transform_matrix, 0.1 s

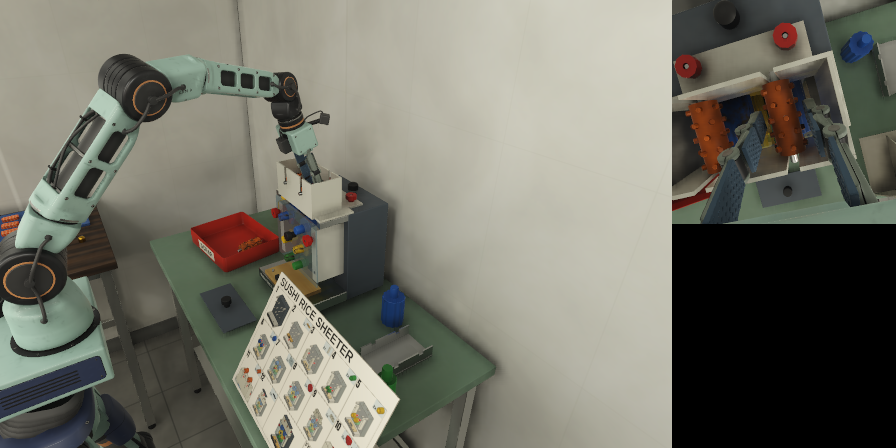R 674 118 370, 31 -1 -95, -1 -100 0, 47. Base. Camera 133 -830 841, 48 74 -48, 84 -54 0
matrix: 0.950 -0.013 0.313 0.674 -0.011 -1.000 -0.005 0.118 0.313 0.002 -0.950 0.370; gripper: 0.047
base: 0.000 0.000 0.000

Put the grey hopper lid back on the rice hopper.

matrix: 0.949 -0.012 0.314 0.674 -0.011 -1.000 -0.005 0.118 0.314 0.002 -0.949 0.386
